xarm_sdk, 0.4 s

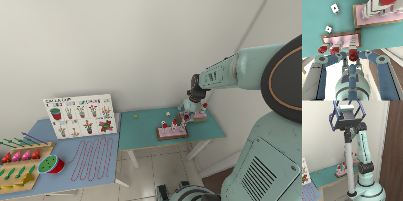R 384 -70 1008, 0 0 -100, -62 -79 0, 36, tips 0 -26 146, 23 12 146, -21 12 146. Base. Camera 53 199 1523, 69 -9 -72, -13 -99 0
arm.set_servo_cartesian([383.9, -70.1, 1008.4, 179.8, 0.0, -38.2])
arm.set_gripper_position(212)
arm.move_thumb(0.0, -26.4, 146.1)
arm.move_index(23.1, 12.5, 145.7)
arm.move_middle(-21.3, 12.3, 146.0)
base.move(0.0, 0.0, 0.0)

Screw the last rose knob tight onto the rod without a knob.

arm.set_servo_cartesian([366.8, -55.6, 1030.5, 180.0, 0.4, -11.5])
arm.set_gripper_position(292)
arm.move_thumb(0.0, -33.6, 146.7)
arm.move_index(29.2, 16.6, 146.7)
arm.move_middle(-28.9, 16.5, 146.5)
base.move(0.0, 0.1, 0.0)
